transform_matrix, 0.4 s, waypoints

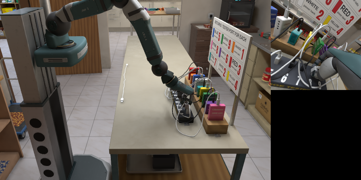R 678 -106 62, 14 7 -99, 94 -32 11, 1, tips 10 35 124, 19 58 126, 7 45 63. Base. Camera 464 -1083 639, -4 89 -45, 100 3 -1
matrix: 0.310 0.941 0.137 0.678 0.945 -0.321 0.069 -0.106 0.109 0.108 -0.988 0.062; gripper: 0.001; thumb: 0.010 0.035 0.124; index: 0.019 0.058 0.126; middle: 0.007 0.045 0.063
base: 0.000 0.000 0.000

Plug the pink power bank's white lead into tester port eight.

matrix: 0.308 0.942 0.132 0.679 0.945 -0.320 0.072 -0.105 0.110 0.103 -0.989 0.055; gripper: 0.000; thumb: 0.017 0.056 0.116; index: 0.020 0.037 0.117
